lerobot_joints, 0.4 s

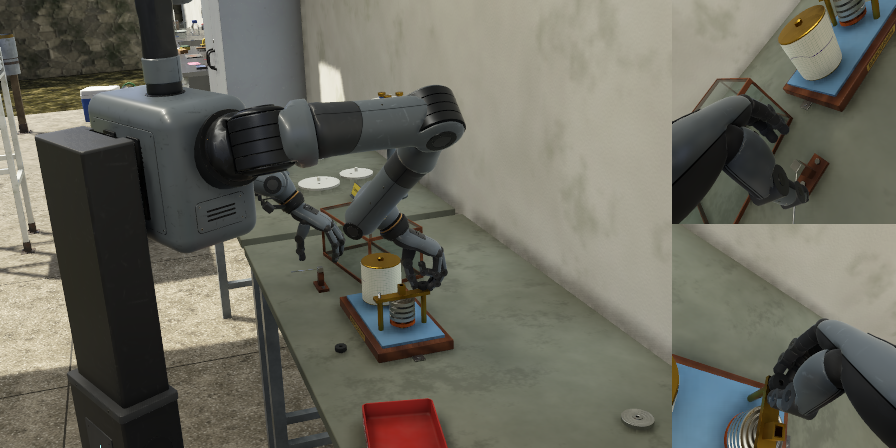R joints 86 46 -119 111 45 -73 144, 539 -141 129, 0 -1 -100, 75 -66 0, 17, tips 17 26 124, 25 61 125, 6 59 125, -13 40 64. L joints 32 65 -58 101 75 -34 -17, 549 225 91, 0 -1 -100, -62 78 -1, 68, tips 17 -4 124, 27 -89 125, 6 -89 125, -16 -88 121. Torso joints 834. Base. Camera -629 -1216 837, 61 71 -34, 74 -67 -6
{"right_j1.pos": 85.7, "right_j2.pos": 45.7, "right_j3.pos": -119.4, "right_j4.pos": 111.3, "right_j5.pos": 45.3, "right_j6.pos": -73.3, "right_j7.pos": 144.2, "right_grip.pos": 18, "right_thumb_x.pos": 16.7, "right_thumb_y.pos": 26.4, "right_thumb_z.pos": 123.8, "right_index_x.pos": 24.8, "right_index_y.pos": 61.3, "right_index_z.pos": 124.7, "right_middle_x.pos": 5.6, "right_middle_y.pos": 59.2, "right_middle_z.pos": 125.0, "right_ring_x.pos": -13.2, "right_ring_y.pos": 40.2, "right_ring_z.pos": 63.9, "left_j1.pos": 31.6, "left_j2.pos": 65.0, "left_j3.pos": -57.8, "left_j4.pos": 101.2, "left_j5.pos": 75.4, "left_j6.pos": -33.6, "left_j7.pos": -16.5, "left_grip.pos": 71, "left_thumb_x.pos": 16.9, "left_thumb_y.pos": -4.4, "left_thumb_z.pos": 123.7, "left_index_x.pos": 27.4, "left_index_y.pos": -88.8, "left_index_z.pos": 124.6, "left_middle_x.pos": 5.6, "left_middle_y.pos": -88.9, "left_middle_z.pos": 124.7, "left_ring_x.pos": -16.3, "left_ring_y.pos": -88.5, "left_ring_z.pos": 121.1, "t1.pos": 834.4, "forward.pos": 0.0, "left.pos": 0.0, "turn_left.pos": 0.0}

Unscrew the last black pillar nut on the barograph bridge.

{"right_j1.pos": 87.5, "right_j2.pos": 59.2, "right_j3.pos": -128.9, "right_j4.pos": 113.3, "right_j5.pos": 12.3, "right_j6.pos": -37.8, "right_j7.pos": 116.2, "right_grip.pos": 2, "right_thumb_x.pos": 18.8, "right_thumb_y.pos": 47.7, "right_thumb_z.pos": 117.5, "right_index_x.pos": 23.8, "right_index_y.pos": 50.2, "right_index_z.pos": 120.7, "right_middle_x.pos": 5.6, "right_middle_y.pos": 49.2, "right_middle_z.pos": 119.9, "right_ring_x.pos": -13.2, "right_ring_y.pos": 40.2, "right_ring_z.pos": 59.3, "left_j1.pos": 31.8, "left_j2.pos": 65.7, "left_j3.pos": -57.7, "left_j4.pos": 101.8, "left_j5.pos": 75.8, "left_j6.pos": -33.8, "left_j7.pos": -16.3, "left_grip.pos": 71, "left_thumb_x.pos": 16.8, "left_thumb_y.pos": -4.5, "left_thumb_z.pos": 123.7, "left_index_x.pos": 27.4, "left_index_y.pos": -89.3, "left_index_z.pos": 124.6, "left_middle_x.pos": 5.6, "left_middle_y.pos": -89.1, "left_middle_z.pos": 124.7, "left_ring_x.pos": -16.1, "left_ring_y.pos": -88.7, "left_ring_z.pos": 121.1, "t1.pos": 829.8, "forward.pos": -0.1, "left.pos": 0.0, "turn_left.pos": 0.0}
